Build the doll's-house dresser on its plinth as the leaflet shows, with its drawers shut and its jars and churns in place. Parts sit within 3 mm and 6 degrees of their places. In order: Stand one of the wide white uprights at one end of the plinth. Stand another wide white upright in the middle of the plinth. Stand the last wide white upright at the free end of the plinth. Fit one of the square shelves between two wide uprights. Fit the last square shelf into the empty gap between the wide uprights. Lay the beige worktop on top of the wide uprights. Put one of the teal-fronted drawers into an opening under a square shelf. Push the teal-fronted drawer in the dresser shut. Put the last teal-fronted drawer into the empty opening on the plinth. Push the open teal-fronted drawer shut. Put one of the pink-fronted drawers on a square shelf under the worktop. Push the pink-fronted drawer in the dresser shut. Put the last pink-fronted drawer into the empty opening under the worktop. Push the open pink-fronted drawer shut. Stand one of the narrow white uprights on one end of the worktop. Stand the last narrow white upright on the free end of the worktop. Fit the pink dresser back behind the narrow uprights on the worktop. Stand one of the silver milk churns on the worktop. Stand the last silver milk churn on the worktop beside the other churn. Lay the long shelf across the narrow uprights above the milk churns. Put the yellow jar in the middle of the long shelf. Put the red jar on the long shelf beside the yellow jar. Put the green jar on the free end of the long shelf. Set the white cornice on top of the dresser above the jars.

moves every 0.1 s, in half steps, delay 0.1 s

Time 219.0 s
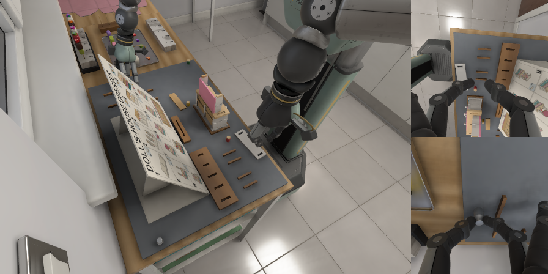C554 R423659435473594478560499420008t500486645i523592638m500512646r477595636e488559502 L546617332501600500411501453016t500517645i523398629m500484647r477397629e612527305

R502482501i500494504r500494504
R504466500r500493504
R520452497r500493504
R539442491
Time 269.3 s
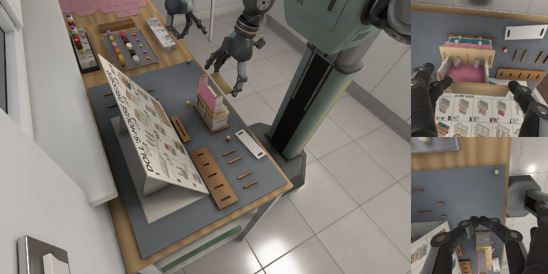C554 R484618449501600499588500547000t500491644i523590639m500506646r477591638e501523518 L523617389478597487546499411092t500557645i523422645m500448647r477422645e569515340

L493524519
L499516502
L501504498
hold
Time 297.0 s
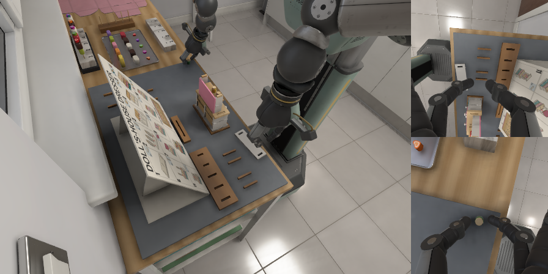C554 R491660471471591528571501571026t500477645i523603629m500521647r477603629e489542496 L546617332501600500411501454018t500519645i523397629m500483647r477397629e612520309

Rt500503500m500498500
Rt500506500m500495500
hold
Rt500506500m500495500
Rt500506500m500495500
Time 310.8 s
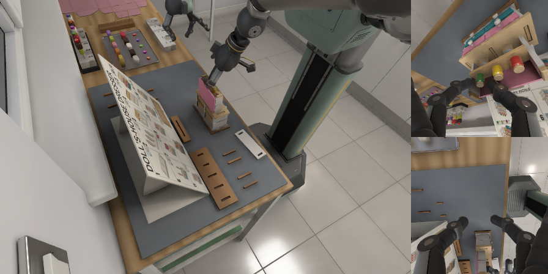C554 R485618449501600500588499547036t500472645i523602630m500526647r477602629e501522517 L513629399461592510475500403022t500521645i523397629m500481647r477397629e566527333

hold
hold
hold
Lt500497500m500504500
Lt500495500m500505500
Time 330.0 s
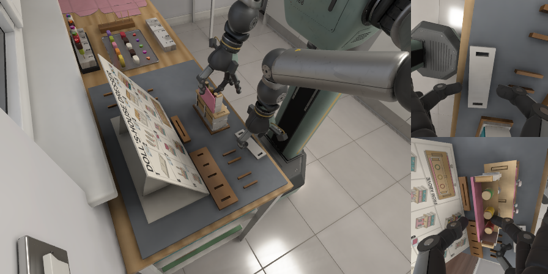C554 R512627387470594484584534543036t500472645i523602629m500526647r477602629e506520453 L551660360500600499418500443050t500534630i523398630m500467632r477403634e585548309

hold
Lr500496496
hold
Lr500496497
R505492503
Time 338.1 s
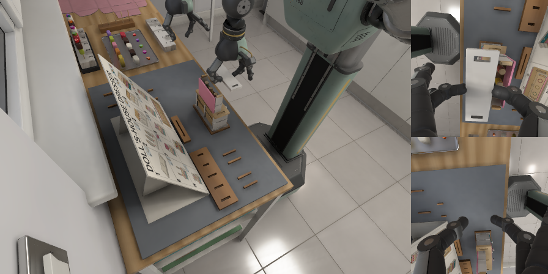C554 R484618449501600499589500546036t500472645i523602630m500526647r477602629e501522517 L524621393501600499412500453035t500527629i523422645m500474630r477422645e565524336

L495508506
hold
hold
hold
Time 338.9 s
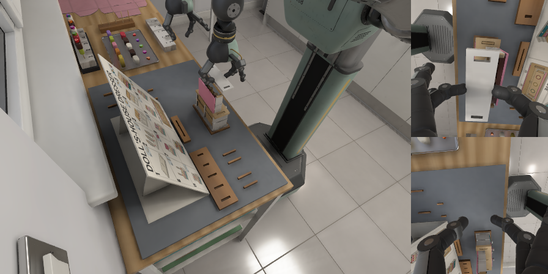C554 R485618449501600499589500546036t500472645i523602629m500526647r477602629e501522517 L519623392501600499412500453035t500527629i523422645m500474630r477422645e562525339

L480508483
L491512491
L499514497
L503512499
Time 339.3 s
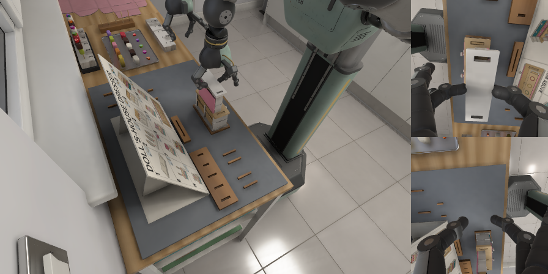C554 R485618449501600499589500546036t500472645i523602630m500526647r477602629e501522517 L514626389501600500412501453035t500527629i523422645m500474630r477422645e562527339

L502510501
L502512501
hold
hold
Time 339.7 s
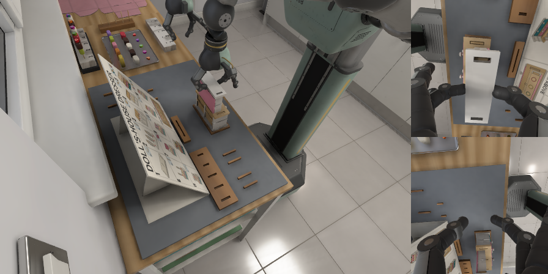C554 R485618449501600499589500546036t500472645i523602630m500526647r477602629e501522517 L514628390500600500412500453035t500527628i523422645m500475629r477422645e561528339

hold
L504496500
L504488500
L507484504
L514482507
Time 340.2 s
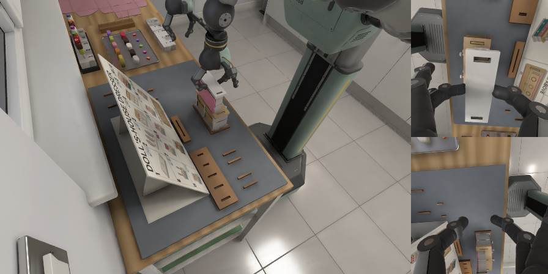C554 R485618449501600499589500546036t500472645i523602629m500526647r477602629e501522517 L514627390501600500412501453035t500527629i523422645m500474630r477422645e561528339

L526486511501500498500
L533490515
L533492515
L528494512
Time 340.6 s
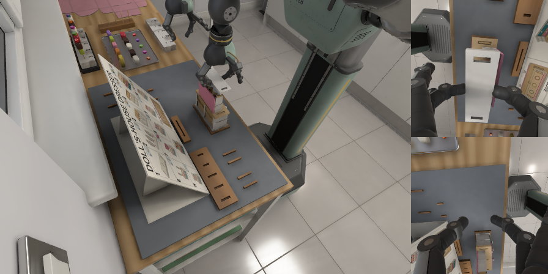C554 R485618449501600499589500546036t500472645i523602630m500526647r477602629e501522517 L518624392501600501411501454035t500527629i523422645m500474630r477422645e562527338

L517498506
hold
hold
L503498499
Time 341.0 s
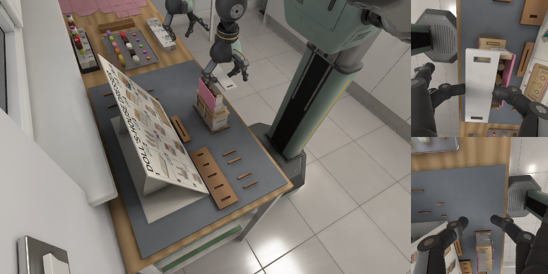C554 R485618449501600499589500546036t500472645i523602630m500526647r477602629e501522517 L522624394501600500412501453035t500527629i523422645m500474630r477422645e563526338

L501498498
L490500493501500498500e497500505
L476502485e496500507
L469502482503502499500
L469504482
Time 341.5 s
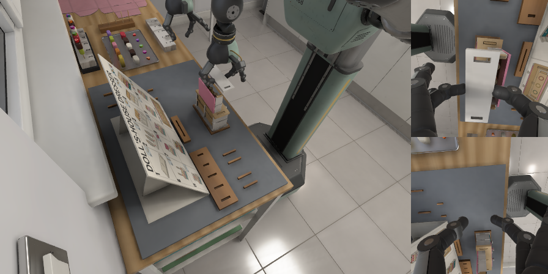C554 R485618449501600499589500546036t500472645i523602630m500526647r477602629e501522517 L519624393502600501412503453035t500527629i523422645m500474630r477422645e562526339

L480508487
L494512495
L501512498
L503510499
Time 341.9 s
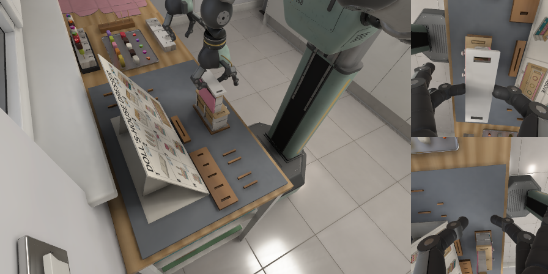C554 R485618449501600499589500546036t500472645i523602629m500526647r477602629e502522517 L514626390503600502411503454035t500527629i523422645m500474630r477422645e561528339

L503510499
L503512499t500494497m500508498
hold
hold
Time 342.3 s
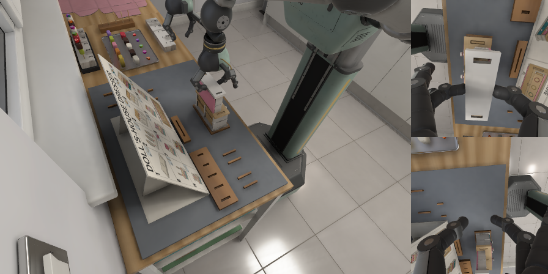C554 R485618449501600499589500546036t500472645i523602630m500526647r477602629e502522517 L514628390502600502411503454035t500527628i523422645m500474629r477422645e561529339

hold
L504494497
L505484498
L506478501
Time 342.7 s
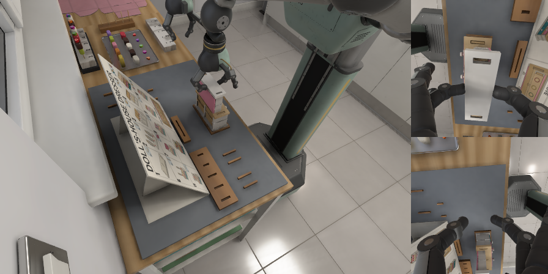C554 R485618449501600499589500546036t500472645i523602630m500526647r477602629e501522517 L514628390503600502411503454035t500526628i523422645m500474630r477422645e561529339

L511478505502498501500
L524484510505498503500
L533490515508500502500
L533494515508500502500
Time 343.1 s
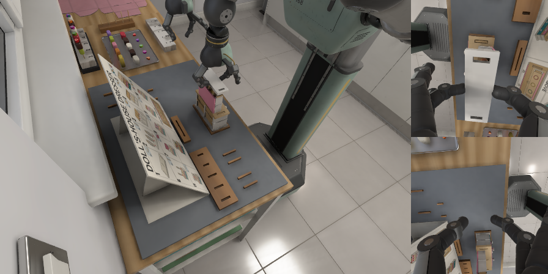C554 R485618449501600499589500546036t500472645i523602630m500526647r477602629e502522517 L516624391502600504411503454035t500526628i523422645m500474630r477422645e563527337

L529496513506500501500
L520496508
hold
hold
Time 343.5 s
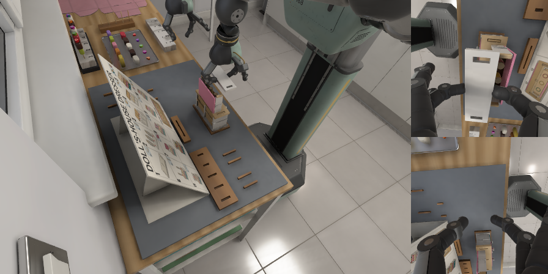C554 R485618449501600499589500546036t500472645i523602630m500526647r477602629e502522517 L522623394501600508411504454035t500526628i523422645m500474630r477422645e565528333

hold
L488502492499500497500
L476504485498500495500t500496499m500510497
L467506481496500494500e484498523
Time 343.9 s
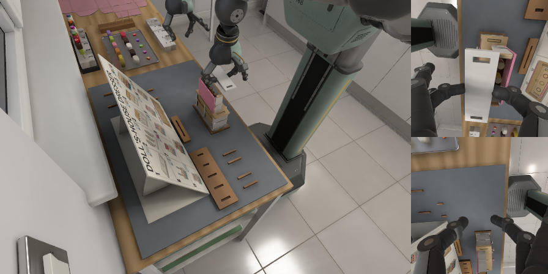C554 R485618449501600499589500546036t500472645i523602629m500526647r477602629e501522517 L521624394502600508411505454035t500526628i523422645m500474630r477422645e565528334

L467506481496500495500
L480510487
L494512495
L501512498500500500500
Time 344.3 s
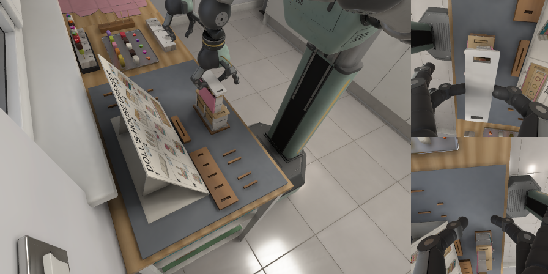C554 R484618449501600499589500546036t500472645i523602630m500526647r477602629e502522517 L514625390506600505412507454035t500527628i523422645m500474630r477422645e562528338

L503510499
L503512499
L503512499
L503510499
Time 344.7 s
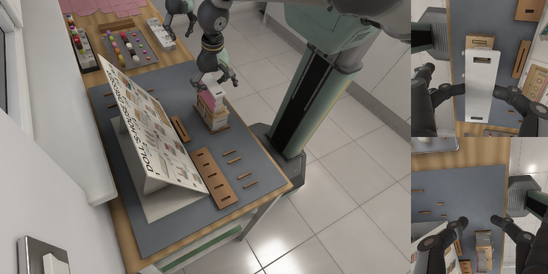C554 R485618449501600499589500546036t500472645i523602629m500526647r477602629e502522517 L514628390506600505412508454035t500527628i523422645m500474630r477422645e561530338

hold
hold
L504496497
L504488497
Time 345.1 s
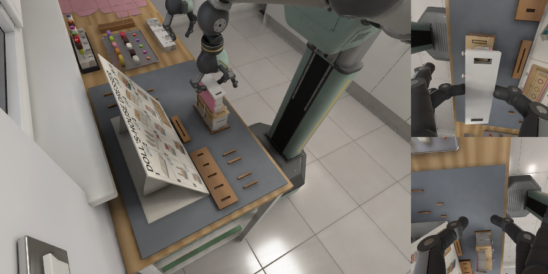C554 R485618449501600499589500546036t500472645i523602630m500526647r477602629e502522517 L514629390506600506412508454035t500527628i523422645m500475629r477422645e561530338

L508482502498500504500
L515480506497500505500
L526486511495500511500
L532492516493500514500
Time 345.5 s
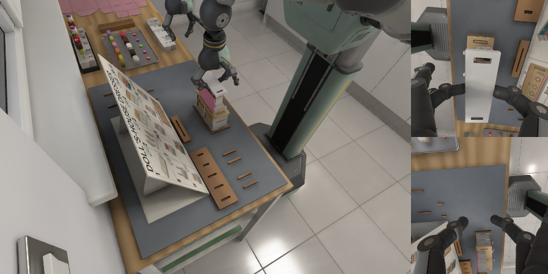C554 R484618449501600499589500546036t500472645i523602630m500526647r477602629e502522517 L515626390504600504412506454035t500527628i523422645m500474630r477422645e562528338

L534492517494500512500
L531494514495500511500
L519496507
L508498502499500502500
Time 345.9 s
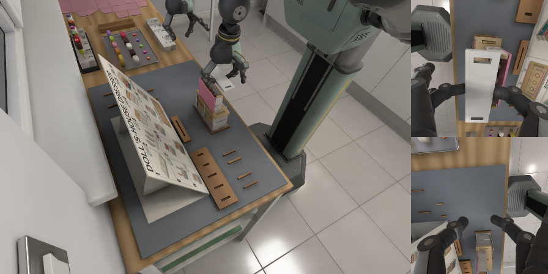C554 R485618449501600499589500546036t500472645i523602629m500526647r477602629e502522517 L521624394495600499412495454035t500527628i523422645m500474630r477422645e564526337

hold
L503500499
L501500498
L490500493
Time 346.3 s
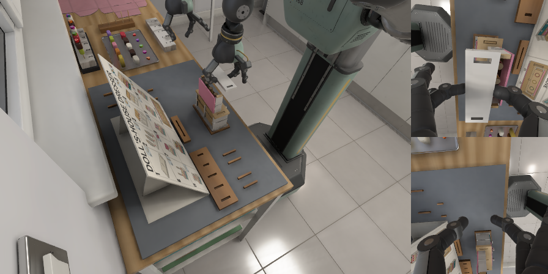C554 R485618449501600499589500546036t500472645i523602630m500526647r477602629e502522517 L522624394494600499412494454035t500527628i523422645m500474630r477422645e564526337

L478502486503500499500
L472506484504500497500
L472508484e494504504
L480508487
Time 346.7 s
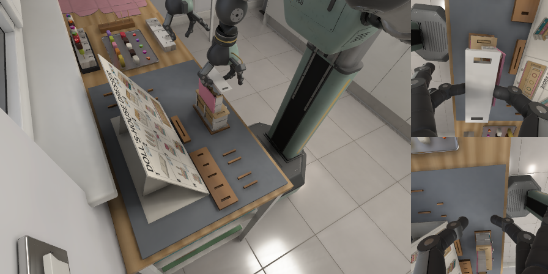C554 R485618449501600499589500546036t500472645i523602630m500526647r477602629e502522517 L517625392495600500411496454035t500527628i523422645m500474630r477422645e563527337

L490506493500502500500
L498504495
hold
hold
